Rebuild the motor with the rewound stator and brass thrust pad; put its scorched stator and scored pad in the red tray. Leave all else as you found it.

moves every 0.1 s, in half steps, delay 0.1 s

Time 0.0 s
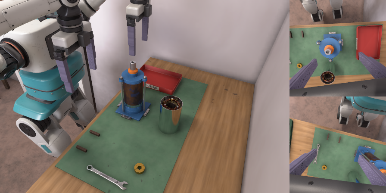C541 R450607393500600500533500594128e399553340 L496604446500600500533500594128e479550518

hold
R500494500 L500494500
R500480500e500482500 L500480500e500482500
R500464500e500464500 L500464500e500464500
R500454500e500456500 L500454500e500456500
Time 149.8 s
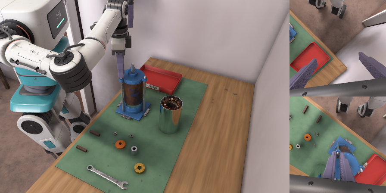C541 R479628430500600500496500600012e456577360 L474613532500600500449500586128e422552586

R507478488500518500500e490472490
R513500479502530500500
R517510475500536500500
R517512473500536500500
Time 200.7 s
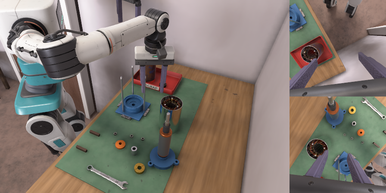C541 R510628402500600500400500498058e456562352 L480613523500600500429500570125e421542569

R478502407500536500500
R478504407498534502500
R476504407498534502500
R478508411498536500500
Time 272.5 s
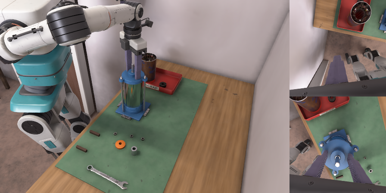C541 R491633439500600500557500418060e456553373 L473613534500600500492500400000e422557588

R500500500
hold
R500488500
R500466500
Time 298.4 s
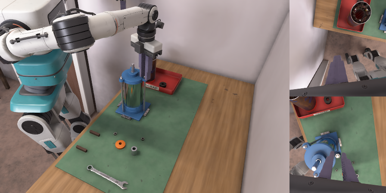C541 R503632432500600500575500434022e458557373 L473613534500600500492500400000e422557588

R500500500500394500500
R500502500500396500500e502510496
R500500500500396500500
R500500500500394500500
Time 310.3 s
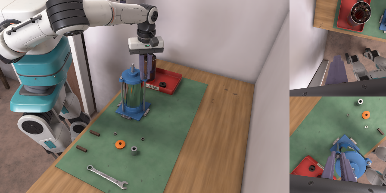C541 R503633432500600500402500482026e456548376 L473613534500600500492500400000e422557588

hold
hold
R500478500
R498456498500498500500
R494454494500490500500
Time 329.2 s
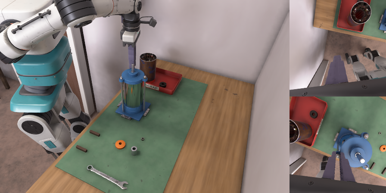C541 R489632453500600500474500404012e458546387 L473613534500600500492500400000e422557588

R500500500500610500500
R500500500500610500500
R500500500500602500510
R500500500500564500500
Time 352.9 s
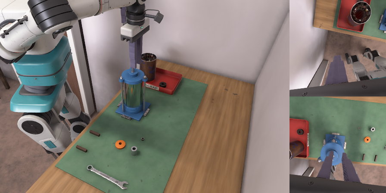C541 R494617431500600500457500410026e450544369 L473613534500600500492500400000e422557588

R507516470498464500500
R507518470498464500500
R507524470500464500500
R507530470500464500500
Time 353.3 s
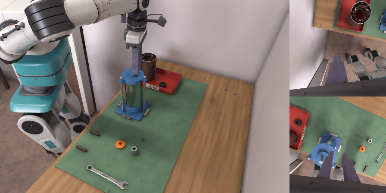C541 R495620424500600500483500401026e449547365 L473613534500600500492500400000e422557588

R507534472500464500500
R507534472500464500500
R507538470500464500500
R507542470500464498500
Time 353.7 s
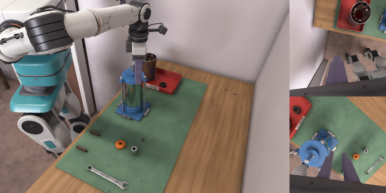C541 R497627417500600500511500401026e449553360 L473613534500600500492500400000e422557588

R507548470500464498500
R505554470500464500500
R507558470500464500500e499524486
R507558470500464500500
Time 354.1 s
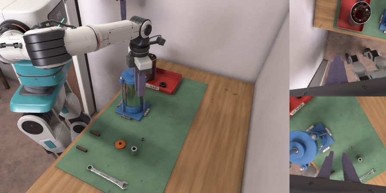C541 R498637411500600500538500408026e448559355 L473613534500600500492500400000e422557588

R507558472500464500500
R507560470500464500500
R507560470500464500500
R507560470500464500500
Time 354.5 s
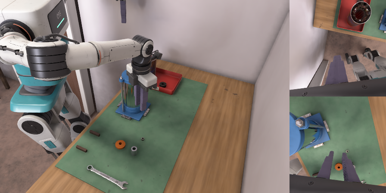C541 R500651404500600500562500422026e448565352 L473613534500600500492500400000e422557588

R507560470500464498500
R507560470500464498500
R507558470500464500500
R507558472500464500500
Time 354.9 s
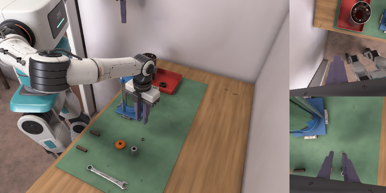C541 R501664397500600500582500442026e448572350 L473613534500600500492500400000e422557588

R505550476500468500500
R503540480500476500500e502514500
R503522488500486498500e500502500
hold
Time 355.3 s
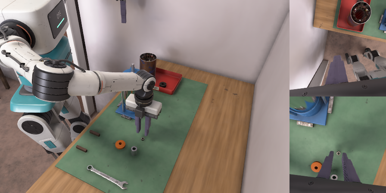C541 R502675392500600500593500463026e448577350 L473613534500600500492500400000e422557588

R500498500500500500500
hold
R500504500500502500497
R500518500
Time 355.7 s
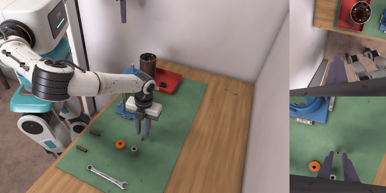C541 R503676391500600500594500465026e448577350 L473613534500600500492500400000e422557588

R500532498500504500500
R500536498
R500530500
R500516500
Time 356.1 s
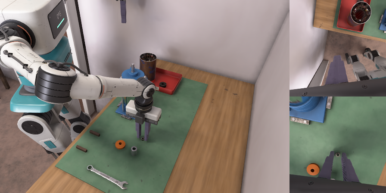C541 R502682391500600500593500463023e449580350 L473613534500600500492500400000e422557588

hold
hold
R500500500
R500500500500500500477
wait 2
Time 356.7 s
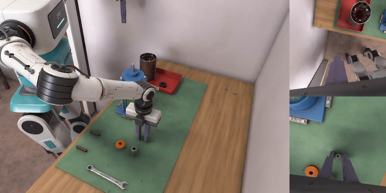C541 R502684391500600500593500463023e450581351 L473613534500600500492500400000e422557588

hold
hold
hold
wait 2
R498476504500496500500
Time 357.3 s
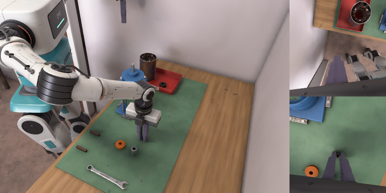C541 R502684391500600500593500463012e450581351 L473613534500600500492500400000e422557588

R496454508500488500500
R491444516500478500500
R485444525500468500500
R483444527500464500500
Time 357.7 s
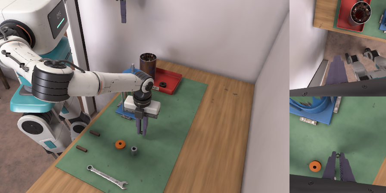C541 R501674394501600500597499475012e448578349 L473613534500600500492500400000e422557588

R481446527500462502500
R481448529500462502500
R483450529500464502500
R483448529500464500500e500474506
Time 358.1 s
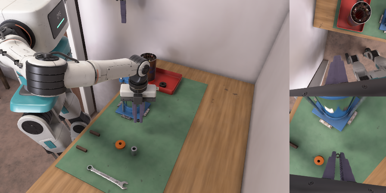C541 R497662400500600500600500504012e446573348 L473613534500600500492500400000e422557588

R481448529500462500500e500470508
R481448529500462500500
R483450529500464502500
R483448529500464502500
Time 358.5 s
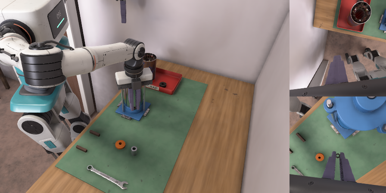C541 R493651406501600500595499532012e446567349 L473613534500600500492500400000e422557588

R483448529500462500500
R483448529500462500500
R481450529500464502500
R483452529500464500500
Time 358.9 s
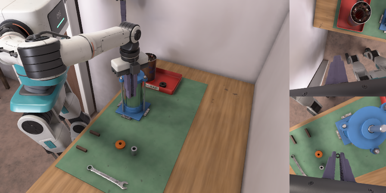C541 R489639412500600500582500558012e446563351 L473613534500600500492500400000e422557588

R483454527500462500500
R483460527500462500500
R483466529500464502500e505480516
R483470529500464502500
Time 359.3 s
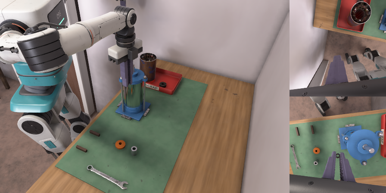C541 R485630418501600500562500579012e447559353 L473613534500600500492500400000e422557588

R483474529500464500500
R481476529500462500500
R483476529500462500500
R483478527500464500500
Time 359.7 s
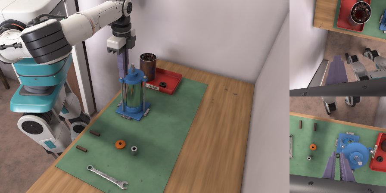C541 R481624425500600500537500593012e448556357 L473613534500600500492500400000e422557588

R485482525500466500500
R489490521500474502500
R493500512500484502500
hold
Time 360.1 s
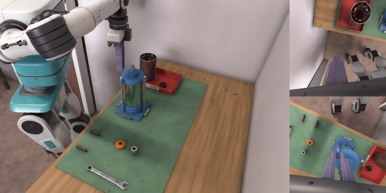C541 R478620430500600500515500599012e450554360 L473613534500600500492500400000e422557588

R498502502
hold
R500500500
R502502500
R502514500
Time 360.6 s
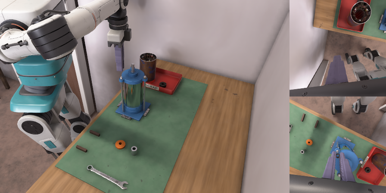C541 R478621430500600500514500599012e450555360 L473613534500600500492500400000e422557588

R500526498e500502498
R500532498
R500532500
R500528500
